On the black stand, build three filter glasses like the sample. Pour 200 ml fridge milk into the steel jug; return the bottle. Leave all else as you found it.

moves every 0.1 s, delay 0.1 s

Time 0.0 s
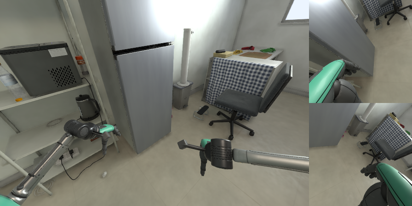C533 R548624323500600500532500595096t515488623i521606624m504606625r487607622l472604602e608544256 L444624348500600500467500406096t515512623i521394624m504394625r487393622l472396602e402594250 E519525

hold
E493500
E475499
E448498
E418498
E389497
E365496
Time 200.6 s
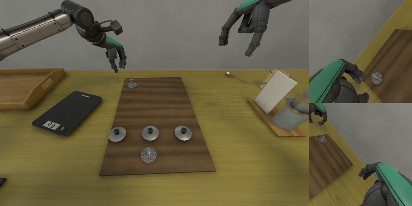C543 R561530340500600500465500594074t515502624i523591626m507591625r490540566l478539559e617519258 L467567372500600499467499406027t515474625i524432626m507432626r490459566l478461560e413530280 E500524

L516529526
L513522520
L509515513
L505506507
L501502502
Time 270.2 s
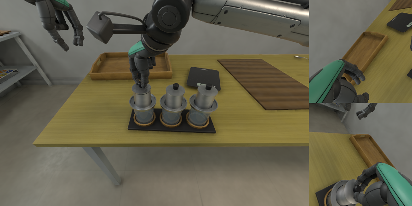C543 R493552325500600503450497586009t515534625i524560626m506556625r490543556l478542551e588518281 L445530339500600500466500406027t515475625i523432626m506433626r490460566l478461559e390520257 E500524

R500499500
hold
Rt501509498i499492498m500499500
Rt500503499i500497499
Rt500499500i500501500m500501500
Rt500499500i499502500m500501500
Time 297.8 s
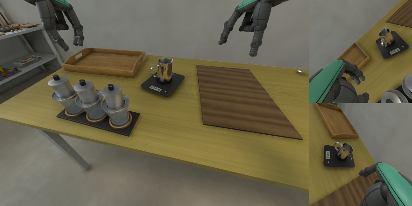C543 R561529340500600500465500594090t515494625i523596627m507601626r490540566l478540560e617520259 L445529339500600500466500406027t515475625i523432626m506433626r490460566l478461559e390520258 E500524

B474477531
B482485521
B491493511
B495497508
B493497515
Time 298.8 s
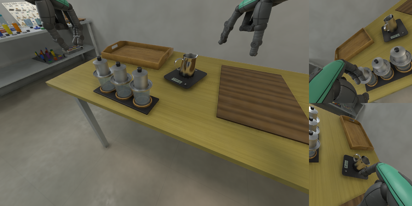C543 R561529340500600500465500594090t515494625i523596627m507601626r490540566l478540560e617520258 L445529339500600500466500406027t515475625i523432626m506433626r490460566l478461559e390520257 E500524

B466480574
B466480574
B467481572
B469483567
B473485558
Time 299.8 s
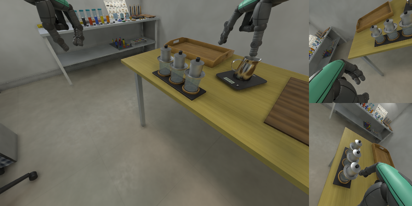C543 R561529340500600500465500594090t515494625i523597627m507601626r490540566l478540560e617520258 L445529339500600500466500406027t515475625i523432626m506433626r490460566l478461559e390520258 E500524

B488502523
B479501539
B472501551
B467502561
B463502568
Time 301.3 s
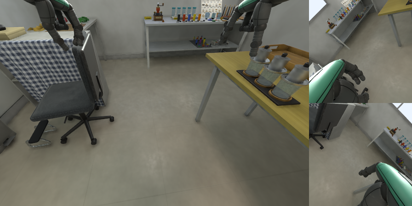C543 R561529340500600500465500594090t515494625i523597627m507601626r490540566l478540560e617520259 L445529339500600500466500406027t515475625i523432626m506433626r490460566l478461559e390520258 E500524

B492506518
B485510533
B479514546
B475518557
B471520566
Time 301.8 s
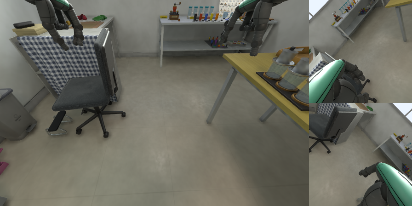C543 R561529340500600500465500594090t515494625i523597627m507601626r490540566l478540560e617520258 L445529339500600500466500406027t515475625i523432626m506433626r490460566l478461559e390520257 E500524

B468521572
B466521575
B467521574
B469521571
B471519565
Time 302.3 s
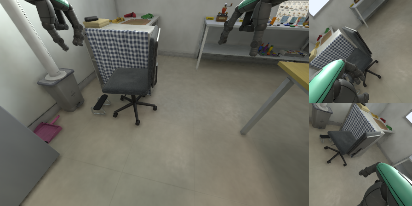C543 R561529340500600500465500594090t515494625i523597627m507601626r490540566l478540560e617520259 L445529339500600500466500406027t515475625i523432626m506433626r490460566l478461559e390520258 E500524

B475516557
B481513545
B487510532
B493506517
B497503509
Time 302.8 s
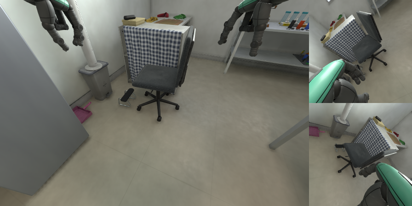C543 R561529340500600500465500594091t515494625i523597627m507601626r490540566l478540560e618520259 L445530339501600500466500406027t515475625i523432626m506433626r490460566l478461559e390520258 E500524

B498506513
B495513526
B491521541
B488527554
B486532563
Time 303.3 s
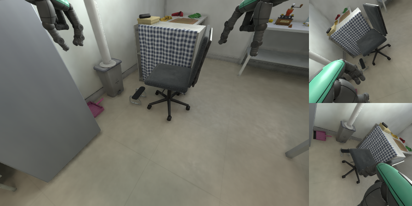C543 R561529340500600500465500594091t515494625i523597627m507601626r490540566l478540560e617520258 L445530339500600500466500406027t515475625i523432626m506433626r490460566l478461559e390520257 E500524

B484535569
B483536573
B483536575
B484535573
B485532568
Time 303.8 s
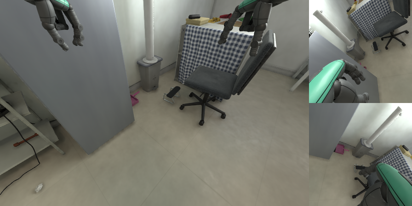C543 R561529340500600500465500594091t515494625i523598627m507601626r490540566l478540560e618520258 L445530339500600500466500406027t515475625i523432626m506433626r490460566l478461559e390520257 E500524

B487528559
B490524548
B493518536
B496511522
hold
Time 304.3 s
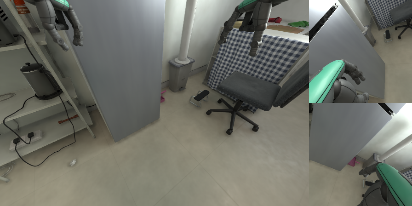C543 R561529340500600500465500594091t515494625i523598627m507601626r490540566l478540560e618520258 L445530339501600500466500406027t515475625i523432626m506433626r490460566l478461559e391520257 E500524

hold
hold
hold
hold
hold
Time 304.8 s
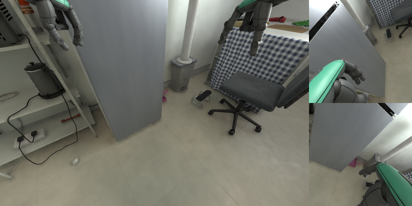C543 R561529340500600500465500594091t515494625i523598627m507601626r490540566l478540560e617520258 L445530339500600500466500406027t515475625i523432626m506433626r490460566l478461559e390520257 E500524

hold
Ri500502499
Ri500502499
hold
R500500500 L500500500
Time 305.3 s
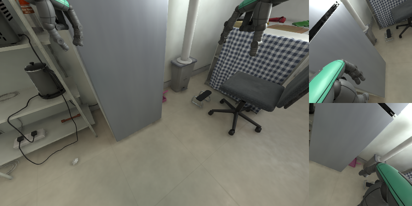C543 R561529340500600500465500594090t515494625i523596627m507601626r490540566l478540560e617520258 L445530339500600500466500406027t515475625i523432626m506433626r490460566l478461559e390520257 E500524

R500501500e500498498 L500501500e499498499
R500502500e501494496 Le499494496
Re501489494 L500500500e499489494
Re501486492 Le498485492
Re501484492 Le498484491
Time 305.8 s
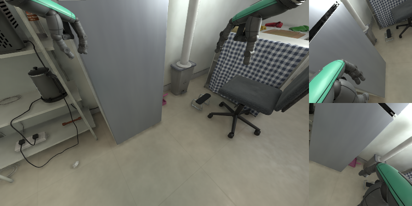C541 R561537343500600500465500594090t515494625i523596627m507601626r490540566l478540560e618523259 L445537343500600500466500406027t515475625i523432626m506433626r490460566l478461559e390523259 E500524

R500501500e501483492 Le499484492
Re501484492 Le499484493
R500500500e500485493 L500500500e500485493
Re500488495 L500499500e500488495
R500498500 L500497500e500490496
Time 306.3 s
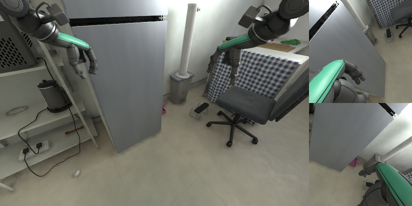C538 R561548349500600500465500594090t515494625i523596627m507601626r490540566l478540560e618528262 L445549348500600500466500406027t515475625i523432626m506433626r490460566l478461559e389528261 E500524

R500501499
hold
L500500500
hold
hold
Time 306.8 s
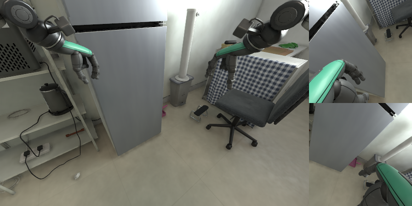C537 R561551350500600500465500594090t515494625i523596627m507601626r490540566l478540560e618528262 L445551349500600500466500406027t515475625i523432626m506433626r490460566l478461559e389528261 E500524

hold
R500499500t500499500i500506498
Rt500498500i500507498m499501500r499499508l501499502
Rt500496499i499508498m498503500r499502529l501498520 L500499500
Rt501496499i498508498m498505500r496531552l498515542
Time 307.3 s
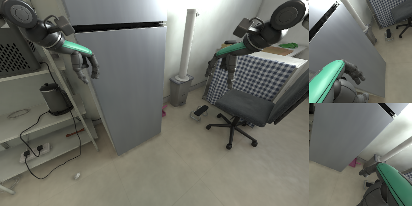C537 R561551350500600500465500594093t515492624i523598627m506601626r490539571l479539561e618528262 L445551349500600500466500406027t515475625i523432626m506433626r490460566l478461559e389528261 E500524

Rt501496499i498506498m498505500r497565546l494551544
Rr497563526l491563525
Rr501540504l495545504
Rr501514498l499523493
hold
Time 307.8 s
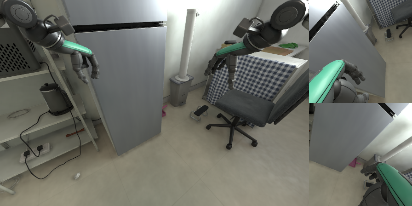C537 R561551350500600500465500594096t515488623i521605624m504606626r487605622l472597606e618528262 L445551349500600500466500406027t515475625i523432626m506433626r490460566l478461559e389528261 E500524

Lt500502500i500497500m501499500
Rl500504498 Lt500511502i500486502m500491501r500501506l501501502
Lt500525501i499477501m500480502r499497529l501502519
Lt500531499i498469498m498474501r497465553l499486542
Lt500528497m498473500r497442549l493451545
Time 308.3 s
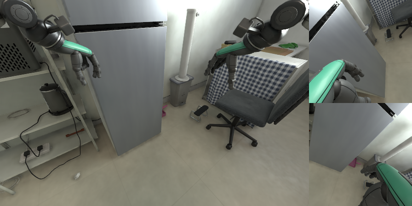C537 R561551350500600500465500594096t516487623i521605624m504606626r487606622l472604602e618528262 L445551349500600500466500406068t515496626i523410627m506415628r489457596l480463579e389528261 E500524

Li498487498m498479498r497442527l493437525
Li499493499r500463504l495454505
Lr500482498l499477494
Ll500492497
Ll500494497
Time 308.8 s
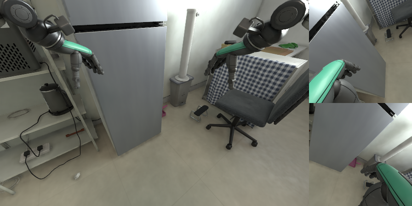C537 R561551350500600500465500594096t516487623i521605624m504606626r487606622l472604602e618528262 L445551349500600500466500406096t515512623i521395625m504394626r487394622l473401605e389528261 E500524

Ll499495497
hold
Lt500493502i500502501m500501500r501502500l500501501
L503503500500500499500t500490502i500507501m500507500r501507500l500504502
L506509500500501497500i500510501m500512500r500512500l500505502
L511516500500502494500i500505500l500502501
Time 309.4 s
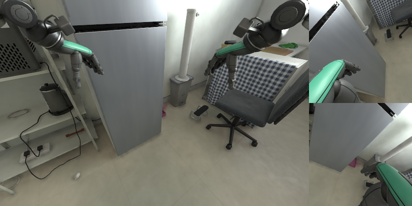C537 R561551350500600500465500594096t516487623i521605624m504606626r487606622l472604602e618528262 L446552349501600500466500406091t515505625i521401626m504398626r488398622l472400605e389528261 E500524

L515522501500503492500t500497500i500503500m500504500r500504500
R494498499502500501500 L520529500500503489500i500499500m500499500r500501500l500502501
R485497497504499502500 L524534499500503487500t500501500m500501500l500497499
R474494495508498504500 L526537497500503485500t500501500m500501500l500501501
R464492493511497506500 L527538495500502483500t500496500i500502500l500502501
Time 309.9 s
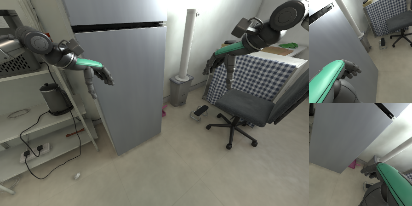C537 R557550349498600504464495593096t516487623i521605624m504606626r487606622l472604602e618528262 L457566349520598499462507408082t515502625i521404626m504405626r487405622l472401605e388536260 E500524

R458491492512497506500 L526536492499501482500t500490501i500505501m500502500e496516493
R456491492513497507500 L524533490499500482500t500489501i500506501m500503500l500502501e497514494
R455491492514497507500 L522531489499499483500t500503499i500498499m500500499
R456492491513497507500 L521531488499498483500i500498499m500499500
R456491492513497507500e494499508 L519527487498497483500m500498500
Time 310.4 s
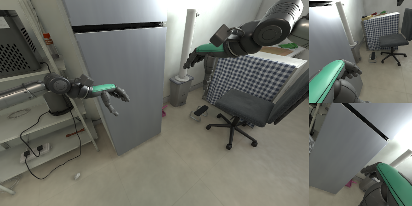C537 R533545346485595527461469587096t516488623i521605624m504606626r487606622l472604602e617530264 L471584344550587497465517408073t515496625i521407626m504407625r487405622l472404607e386545257 E500524

R456492492513497507500 L516525486498496483500
R455491492514496507500 L513523485498495483500
R455492492514496507500 L511522484498494483500
R456492493513497507500 L509520484497493484500
R456492493513497507500 L507519484497492484500
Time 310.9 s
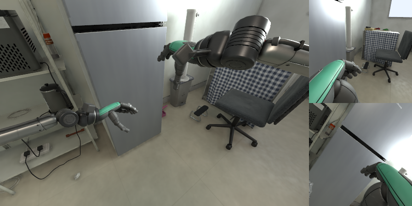C537 R509540343471583548462444574096t516488623i521605624m504606626r487606622l472604602e610532272 L480596336574567500480522405080t515501624i521406626m504406625r487405622l472404607e384553251 E500524

R455492492514497507500e477510521 L505518484497491485500
R455493492514497507500e474511521 L502517484497490486500e498509490
R456492493514497507500e472514521 L499514485497490486500e497513486
R456493493513497507500e469517520 L497517483496489486500e498512487
R456492493513497507500e467517518 L496514483497489487500
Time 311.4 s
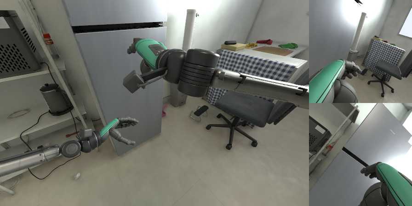C537 R487536340460567563466426558096t516488623i521605624m504606626r487606622l472604602e599537281 L482604329587548510501519402080t515501624i521406626m504406625r487405622l472404607e383557247 E500524

R458492494513497507500e467517516 L493515482496488488500
R466494495511497506500e473514511 L491514482496487488500
R476496496508498504500 L489514482496487489500
R487497498505499502500 L488513481496486490500
L486514479496486491500
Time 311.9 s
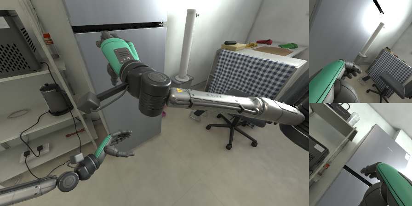C537 R467532337450548572473412539096t516488623i521605624m504606626r487606622l472604602e582545289 L477612320591527531530508405080t515501624i521406626m504406625r487405622l472404607e382561239 E500524

L484513479496485491500
L482513478495485492500
L480513477495485493500
L479513476496485494500
L480512476496485495500
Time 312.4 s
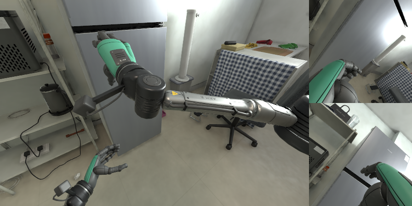C537 R466532337450547573473412538096t516488623i521605624m504606626r487606622l472604602e582545289 L468618310583519552553496416080t515501624i521406626m504406625r487405622l472404607e381562234 E500524

L481511477496486496500
L484508482497489497500
L488505487498492498500
L494503493499495499500
L498502497
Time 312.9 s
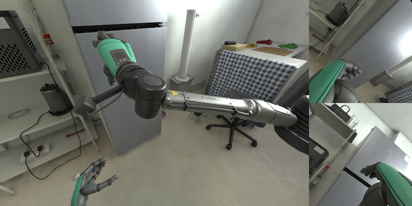C537 R466532337450547573473412538096t516488623i521605624m504606626r487606622l472604602e582545289 L458622300571517569571487430080t515501624i521406626m504406625r487405622l472404607e380563230 E500524

hold
hold
hold
B503501500
B508503500
B515506500
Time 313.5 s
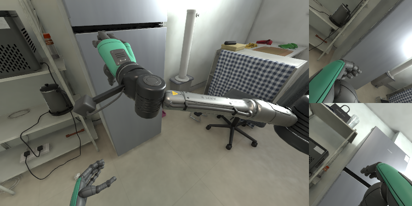C537 R466532337450547573473412538096t516488623i521605624m504606626r487606622l472604602e582545290 L457623300570517570572487432080t515501624i521406626m504406625r487405622l472404607e380563231 E500524

R499501502 B522509499
B528511499
B532513499
B535515499
B538516499
